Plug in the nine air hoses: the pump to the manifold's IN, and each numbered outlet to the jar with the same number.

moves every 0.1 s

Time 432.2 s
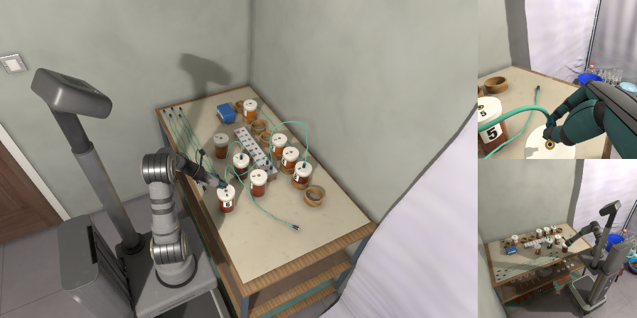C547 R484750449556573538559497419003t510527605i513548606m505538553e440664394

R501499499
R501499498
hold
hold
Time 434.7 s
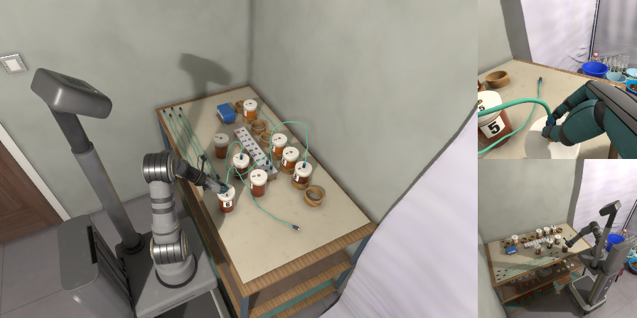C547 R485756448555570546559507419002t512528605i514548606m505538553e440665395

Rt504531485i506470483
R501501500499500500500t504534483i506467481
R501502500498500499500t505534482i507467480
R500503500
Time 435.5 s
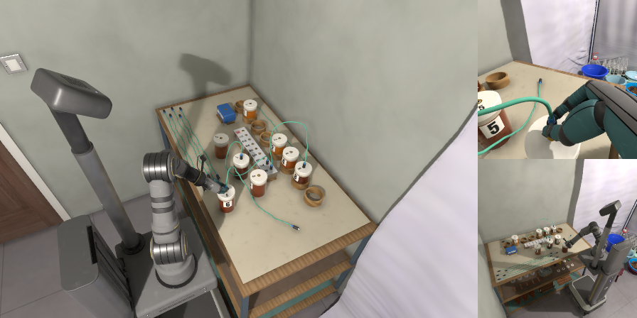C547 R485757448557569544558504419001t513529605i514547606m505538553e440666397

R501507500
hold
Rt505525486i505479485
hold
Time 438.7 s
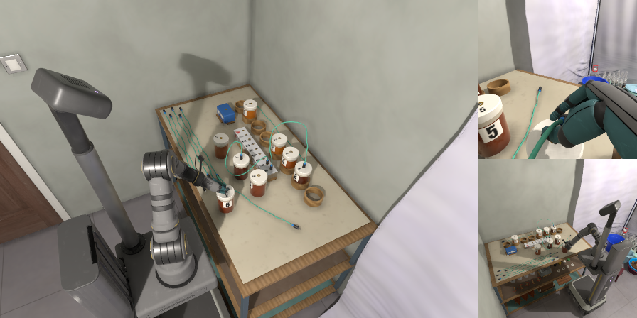C547 R485756449563568538559490420005t512527605i513552605m505537562e438669401

R501496500484497485500
R501496500484497485500e487516517
R501496500484497485500
R500496500485497486500
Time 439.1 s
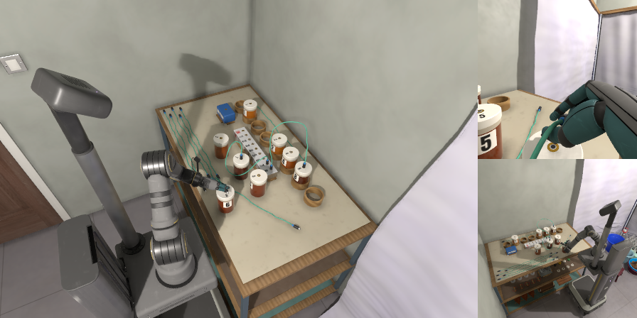C547 R485755448573562528558465427005t512527605i513552605m505537562e434674407

R500497500487497487500
R500498500490498490500
R501498500493498492500
hold
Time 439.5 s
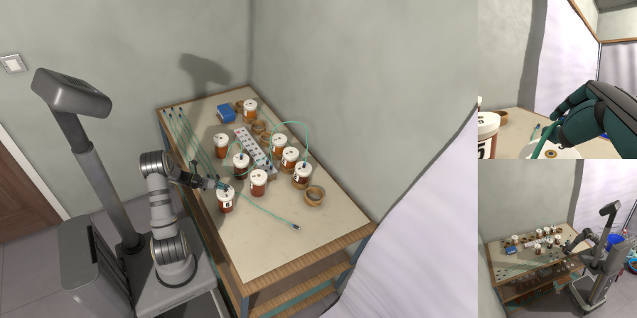C547 R485754449580555522554447434005t512527605i513552605m505537562e432678410

hold
hold
R507499497501501501500
R515498494502501503500
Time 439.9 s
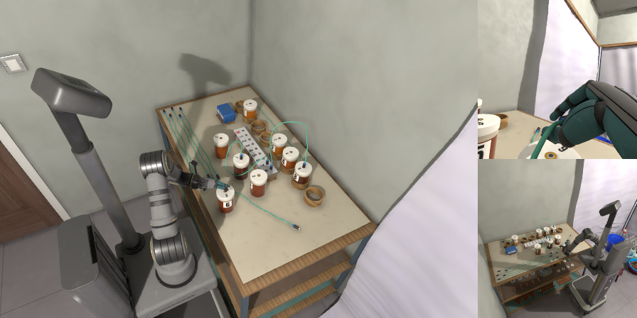C547 R485754448581554522553446435005t512527605i513552605m505537562e431679411

R526495490504502506500
R534493487505502508500
R541493484507502509500
R545494481507502510500
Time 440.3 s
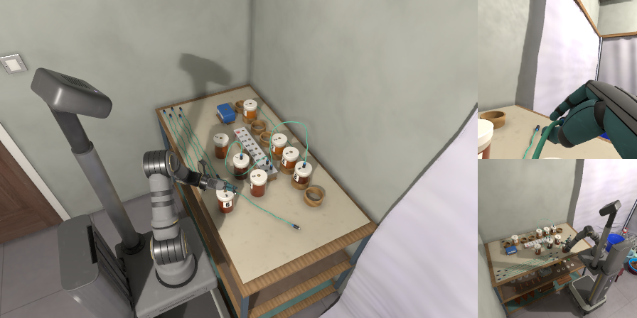C547 R495752445577559523556454431005t512527605i513552605m505537562e437674407

R544500477507502510500
R542506474506502509500
R536515471505502507500
R532521469504502506500
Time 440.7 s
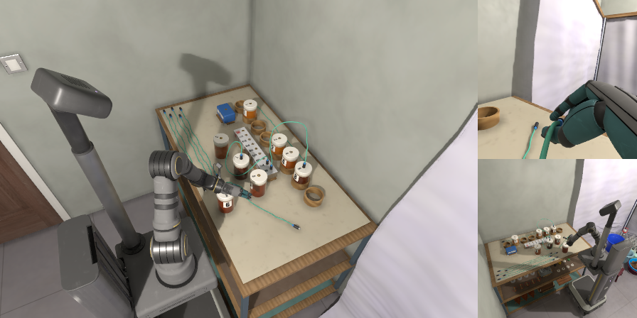C547 R510754437571565526558465427005t512527605i513552605m505537562e444669402

R529525468503501505500
R529526467503501505500e510506507
R529527467504501505500
R528527467504501505500
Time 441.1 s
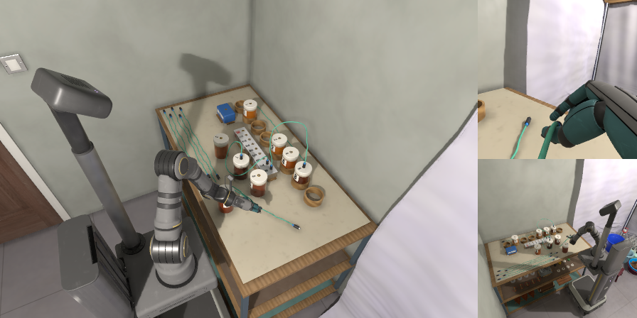C547 R520763426568568528559472424005t512527605i513552605m505537562e447671404

R528527467504501505500
R528526468503501505500
R528527468503501505500
R527527468503501505500
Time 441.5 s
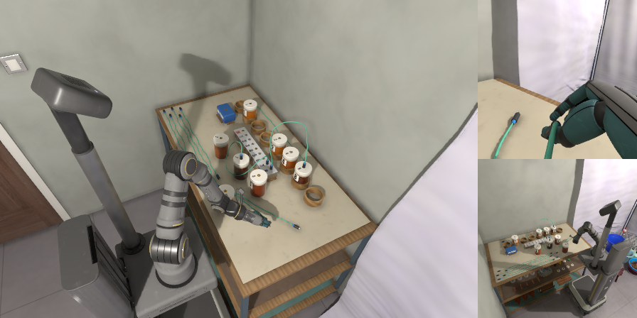C547 R529772415564571530560478423005t512527605i513552605m505537562e453675408

R524530469503501504500
R520532472502500503500
R515532478501500502500
R510528483
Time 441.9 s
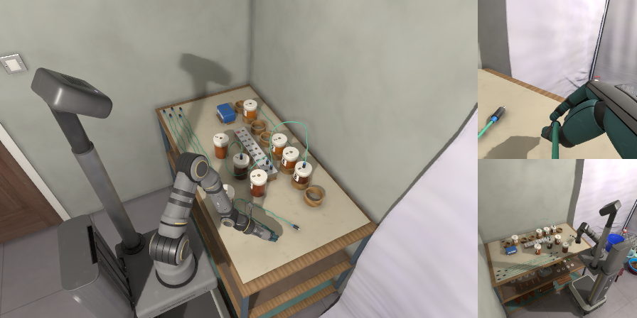C547 R537783406562572531560483422005t512527605i513552605m505537562e462684413

R506521488
R504515491
hold
hold
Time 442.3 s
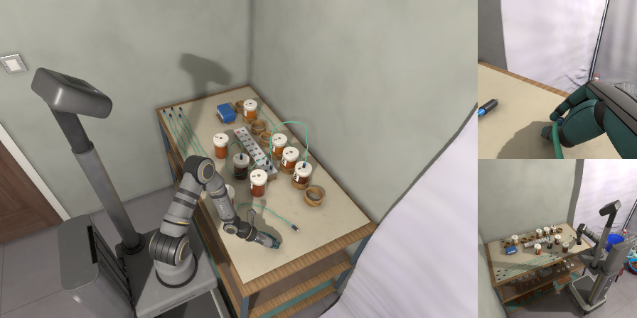C547 R538790402561572531560483422005t512527605i513552605m505537562e465689415

hold
hold
hold
hold
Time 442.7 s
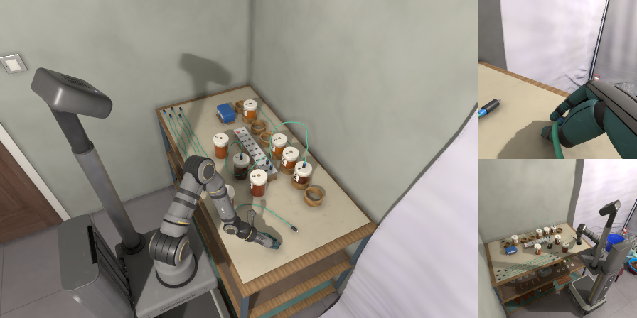C547 R538790402561572531560483422005t512527605i513552605m505537562e465689415

hold
hold
hold
hold
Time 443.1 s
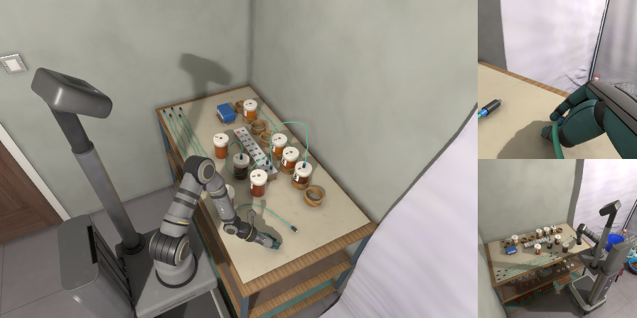C547 R538790402561572531560483422005t512527605i513552605m505537562e465689415

hold
hold
hold
hold
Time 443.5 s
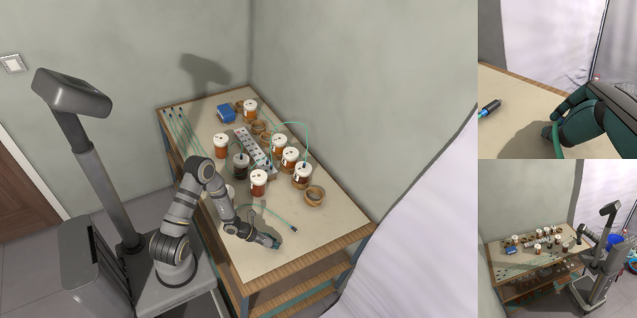C547 R538790402561572531560483422005t512527605i513552605m505537562e465689415

Ri500501500
hold
Rt500499500i500502500
Rt500493500i500507500
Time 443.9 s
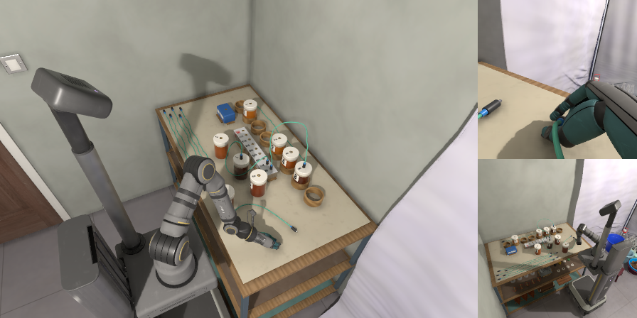C547 R538790402561572531560483422005t512527605i513552605m505537562e465689415

Rt500488500i500512500
Rt501486500i500513500
hold
Rt500495500
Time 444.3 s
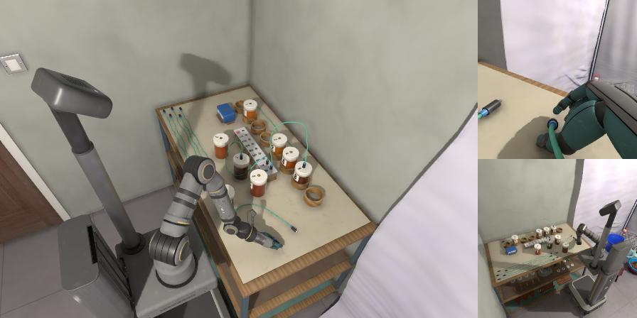C547 R538790402561572531560483422024t513514605i513565605m505537562e465689415

Rt500498500
hold
hold
R500500500499500502500
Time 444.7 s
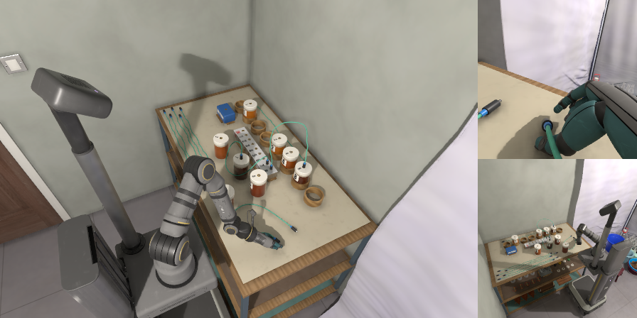C547 R538790402561572531560483422027t513512605i513567605m505537562e465689415

R500499500499500505500
R501498499497501509500
R501498498495502513500
R501497499493502516500
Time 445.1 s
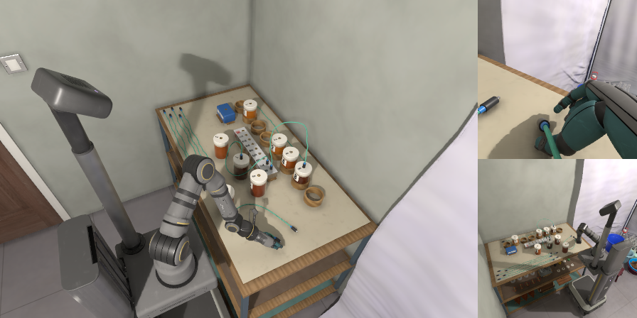C547 R538790402555578528560486422027t513512605i513567605m505537562e465686413

R500497499491501518500
R500497500490500519500
R500497500489499520500
R501497500489499520500
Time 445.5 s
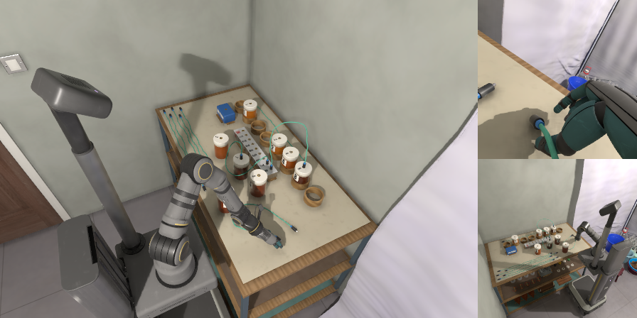C547 R538789401537591518562490422027t513512605i513567605m505537562e465681409

R501498499489498520500
R501498499488498519500
R500498499488497519500
R500495500487496518500
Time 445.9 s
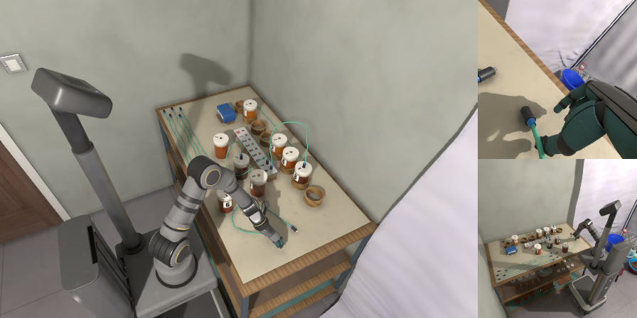C547 R537789401515599505566494425027t513512605i513567605m505537562e473677401

R500491500487495518500
R500484501487492516500
R499477501488489515500
R499472502488485511500
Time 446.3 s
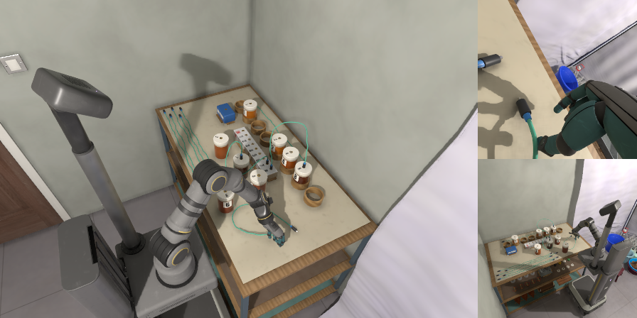C547 R536784401496599490573496431027t513512605i513567605m505537562e477676396

R499469502489483509500
R499469503490481506500
R499469503491481504500
R499472503493482502500
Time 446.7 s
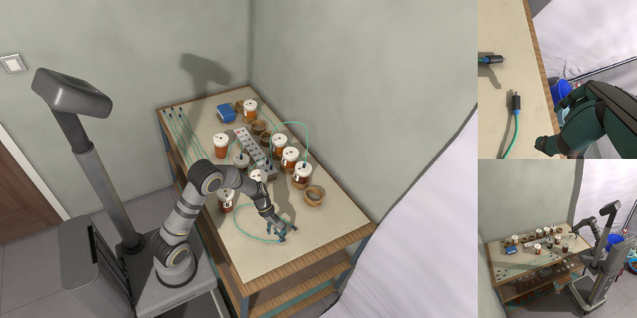C547 R536773401491597477586496449027t513512605i513567605m505537562e473671391

R499477503494485501500
R499485502496490500500e489493496
Re493497500
R500498500
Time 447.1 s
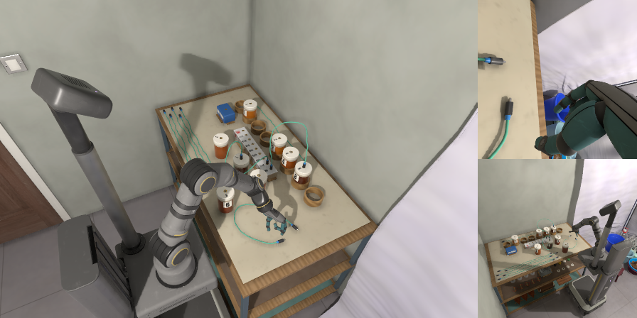C547 R535767402494595470592493462027t513512605i513567605m505537562e469667389

hold
hold
hold
hold
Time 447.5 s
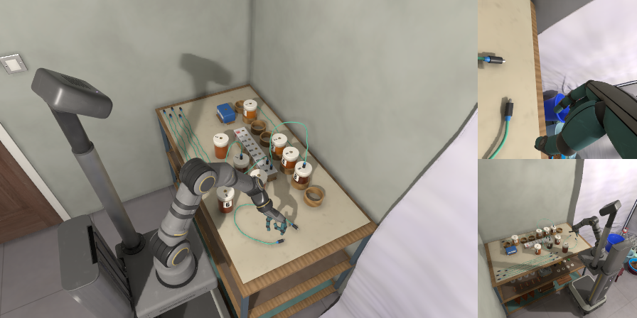C547 R535767402495595470592493462027t513512605i513567605m505537562e469667389

hold
hold
hold
hold
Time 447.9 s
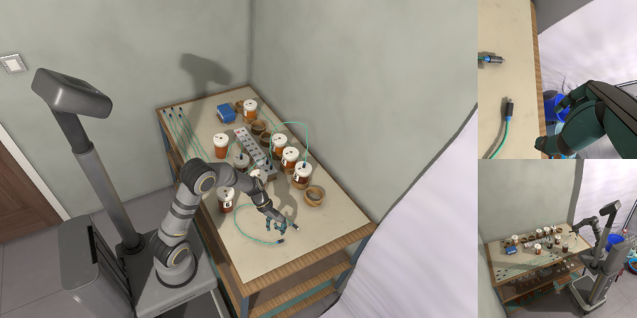C547 R535767402495595470592493462027t513512605i513567605m505537562e469667389

hold
hold
hold
hold
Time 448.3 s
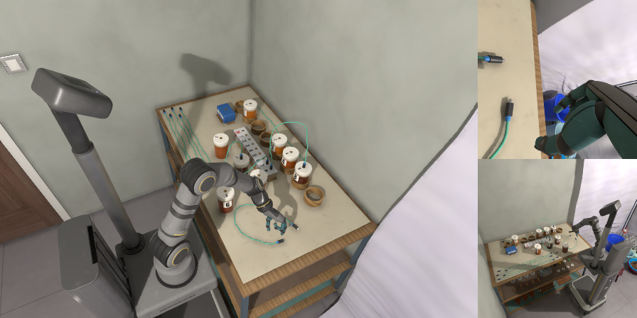C547 R535767402495595470592493462027t513512605i513567605m505537562e469667389

hold
hold
R501490500t500503500i500498500
R501480500t500505500i500495500
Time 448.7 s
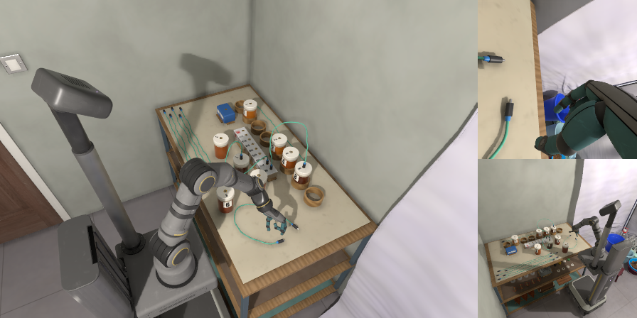C547 R535766402494595470592493462027t513513605i513567605m505537562e469667389

R501466500t500506500
R500459499t500505500i500495500
R500454499t500501500i500499500
R500455499t500507499i500492499
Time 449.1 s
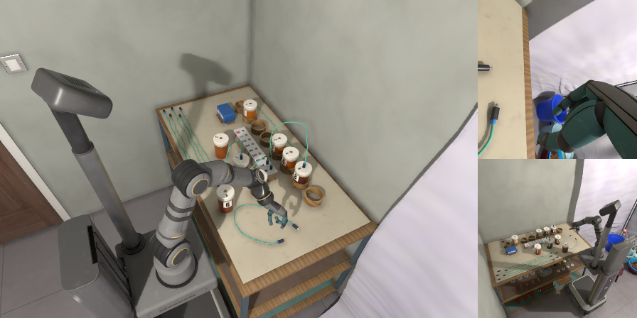C547 R535754402495595470592493462018t513518605i513561605m505537562e464663383

R500461499t500502500i500497500
R500469499t500507499i500492499
R501480499t501516496i502485496m500500497
Rt500499500i500501500m500500501
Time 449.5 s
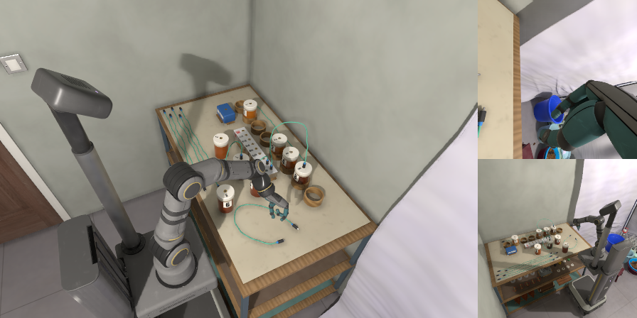C547 R535742402495595470592493462007t513525604i513553604m505537562e460660379

Rt499495501m500500501
hold
hold
hold
hold
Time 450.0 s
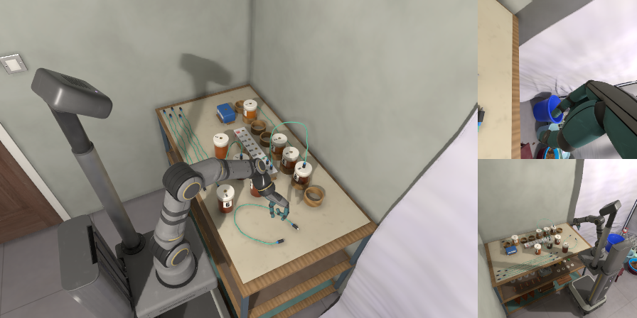C547 R535741402495595470592493462014t512520605i513558605m505537562e460660379

R500500500
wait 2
B500502500
R501500500 B500508500
B500518500
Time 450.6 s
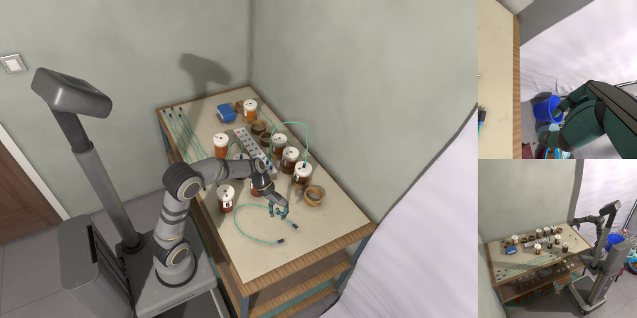C547 R534741403494595470592493462014t512520605i513558605m505537562e460660380

B499529500
B499539500
B499547500
B499555501
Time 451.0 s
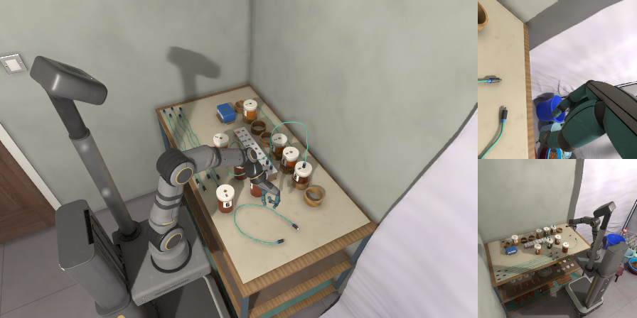C547 R527741418494595470592493462014t512520605i513558605m505537562e453660392

B498561501
B498567501
B498572500
R500500500 B498575500
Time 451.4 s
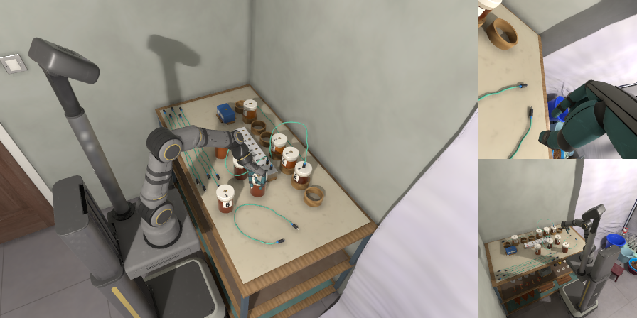C547 R515741442495595470592493462014t512520605i513558605m505537562e441660415

B498576500
B498576501
B498575501
B498572501
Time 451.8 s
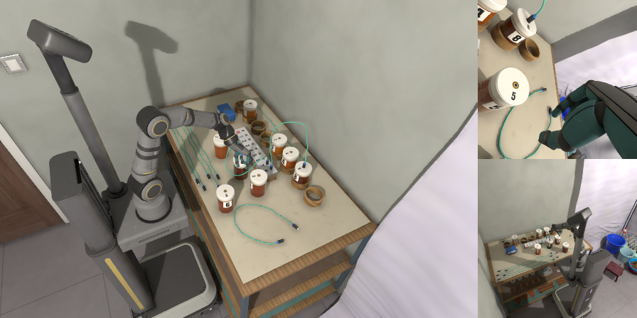C547 R501741469495595470592493462014t512520605i513558605m505537562e428660442

B498568500
B499562500
B499555500
B499547500
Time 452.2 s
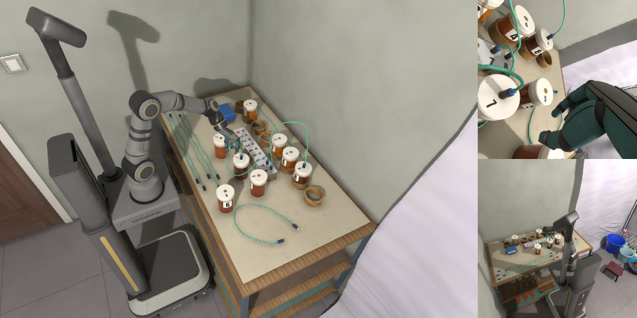C547 R490741491495595470592493462014t512520605i513558605m505537562e416660464

B499539500
B499530500
B500519501
B500509500
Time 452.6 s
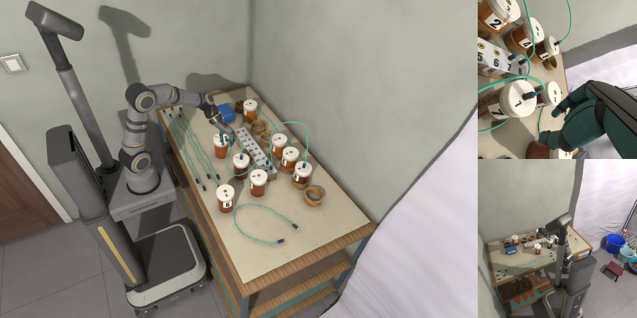C547 R485741500495595470592493463014t512520605i513558605m505537562e410660476

hold
hold
hold
hold
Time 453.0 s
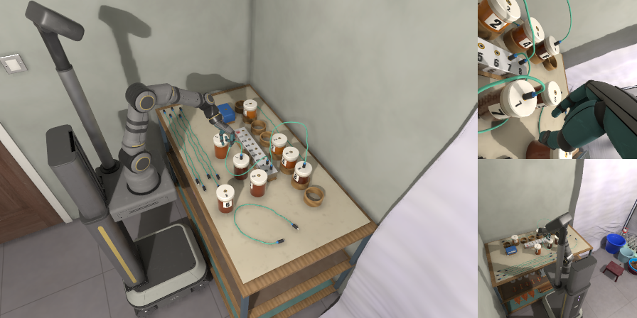C547 R485741500495595470592493462014t512520605i513558605m505537562e410660476

R502500499
R507499496500502498500
R517499491501504493500
R530498484502507488500
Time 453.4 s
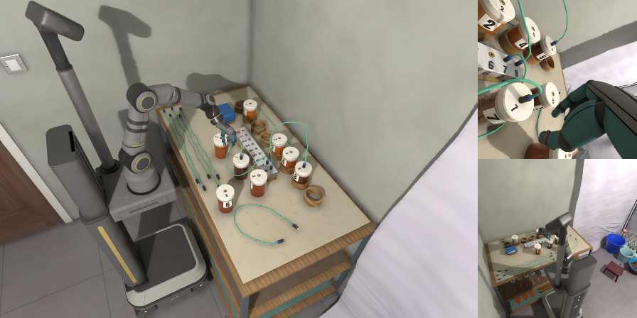C547 R488741499498596470591490460014t512520605i513558605m505537562e411660476

R544497476503509482500e515505501
R555496468504512477500e521507500
R564496459505513472500e527510498
R571497451507512469500e530512497
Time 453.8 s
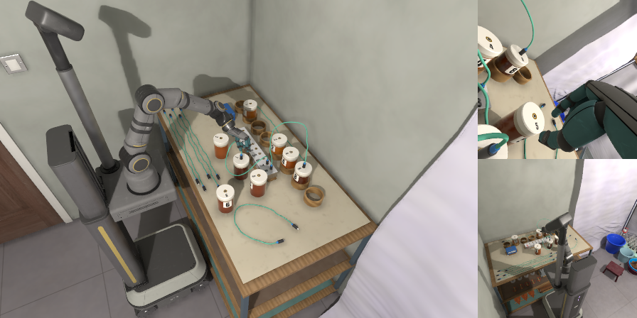C547 R508740487520594474578469447015t512520605i513558605m505537562e417663477

R573498444509511467500e534515493
R573501437511509467500e537517488
R568506432514507468500e538519482
R561512427516504471500e538522476
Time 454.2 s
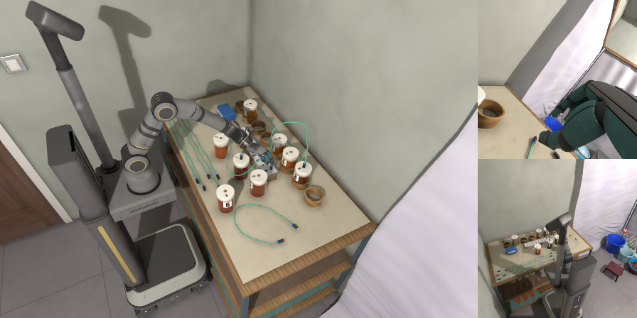C547 R534740466551584482556451433015t512520605i513558605m505537562e430668473

R552520424519502475500e536524469
R541527421520501480500e533525464
R529535420522501484500e530526459
R516540420523502489500e524526457
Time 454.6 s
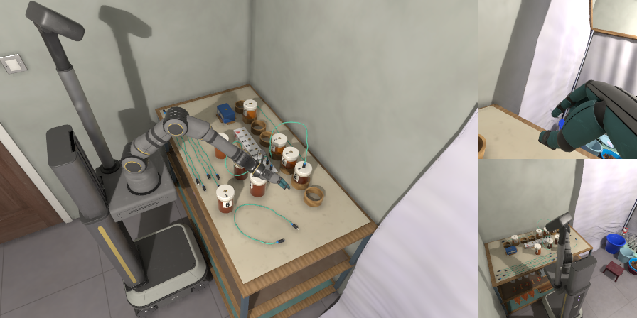C547 R548749440569572499544457421015t512520605i513558605m505537562e442677462

R505545423524503493500e519526455
R496546427523504496500e513525456
R488545434522504499500e509523459
R484541442519505500500e504520463
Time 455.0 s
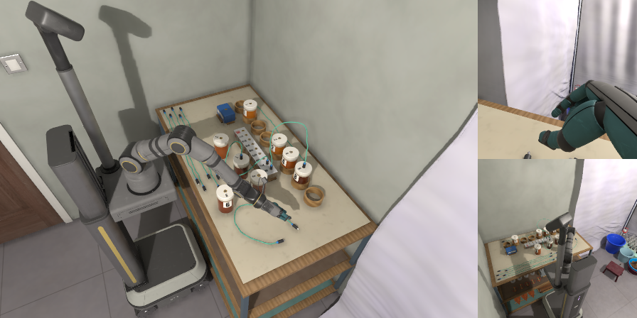C547 R547765416573567515539478410015t512520605i513558605m505537562e447686447

R482535451516505501500e501517469
R484528462513505501500e500514475
R487520473509504501500e499510483
R492512485505503501500
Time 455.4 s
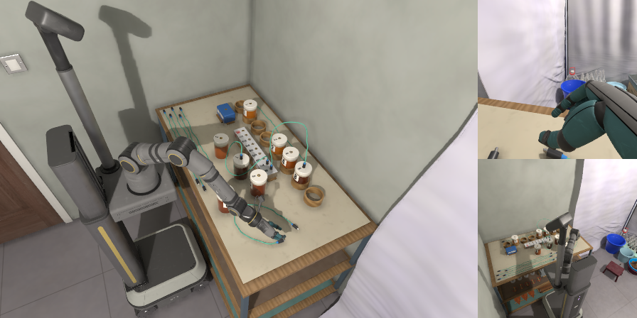C547 R542774403573565521534493406015t512520605i513558605m505537562e447691438

R496505494502501501500
hold
hold
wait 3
R500500501
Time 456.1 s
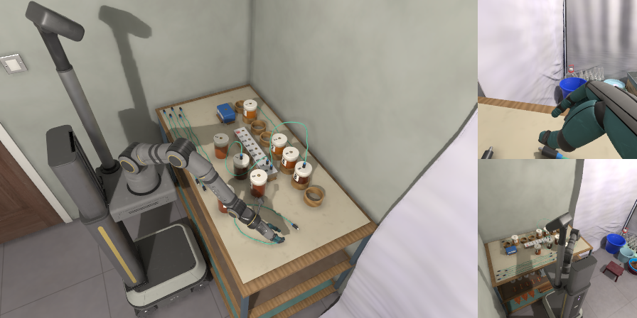C547 R541775403573565521533494406015t512520605i513558605m505537562e447691437

hold
R500500502
hold
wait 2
R500512500500501500500
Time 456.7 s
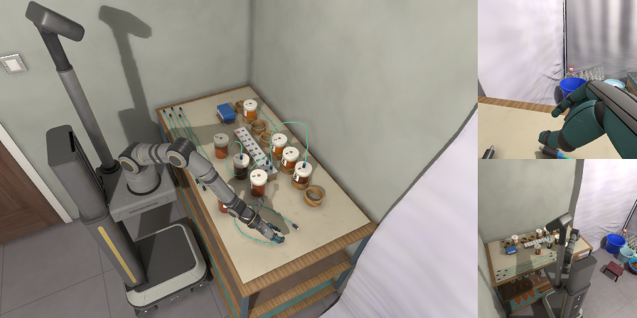C547 R541775403573565521533494406015t512520605i513558605m505537562e447691437

R500524500500503500500
R499535501
R500536501500503500500
R499531500
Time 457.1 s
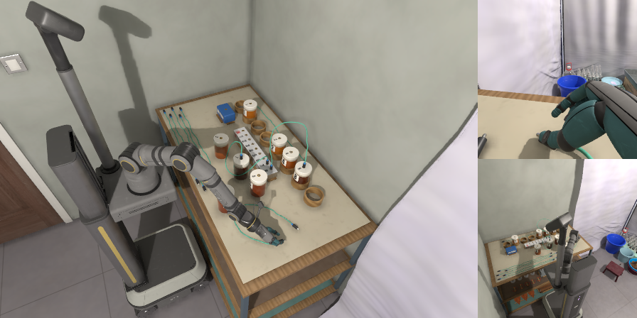C547 R541785403573566519531494405015t512520605i513558605m505537562e451698437

R500524500
R500515500
R500510501
R500507501
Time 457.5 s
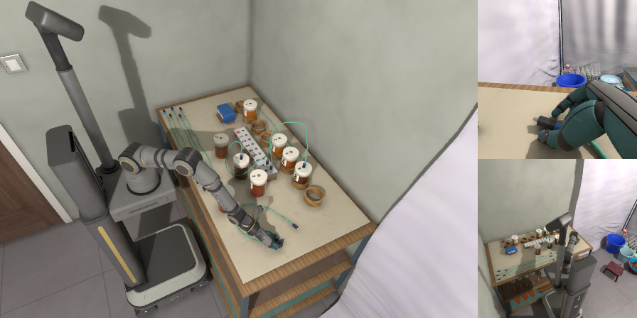C547 R541791403573565519530494405014t515521605i513558605m505537562e452703437

hold
Rt497505500i500496500
hold
hold
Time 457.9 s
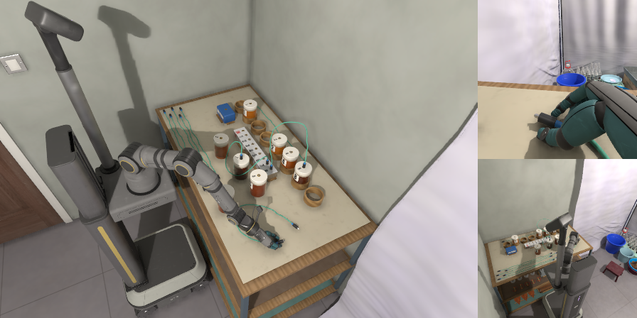C547 R541791403573565519530494405012t516522605i513556605m505537562e452703436

Rt496505500i500495500
Rt496506499
Rt496506499i500495500
Rt496507499i500494500
